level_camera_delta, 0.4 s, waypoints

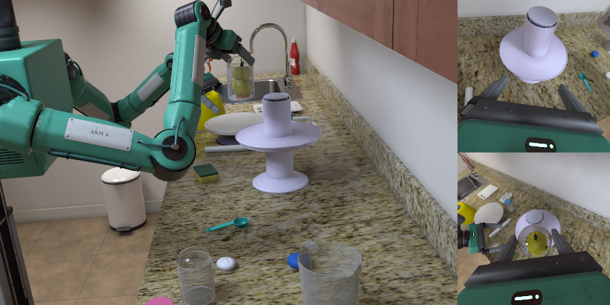R 8 259 1474, 52 64 56, 74 0 -68, 74. L -48 435 1662, 67 67 -32, -43 -1 -90, 110. Base. Camera 687, -3 34 94, 100 8 0

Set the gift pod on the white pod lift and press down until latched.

R501500496501500500490 L501499497500500500500 B500500500
